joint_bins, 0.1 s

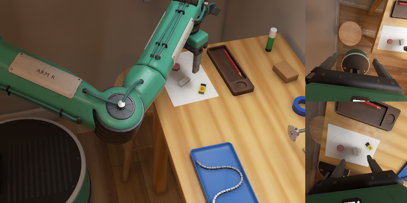R joints 69 33 -68 91 72 -100 22, 637 -175 86, 1 0 -100, 52 -85 1, 69. L joints 70 24 -58 101 75 -115 68, 571 89 178, 0 0 -100, 0 -100 0, 110. Torso joints 591. Camera 349 -988 871, 15 65 -74, 97 -23 0

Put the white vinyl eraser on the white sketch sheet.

130 128 128 129 130 126 129 232 128 128 128 128 128 128 128 255 128
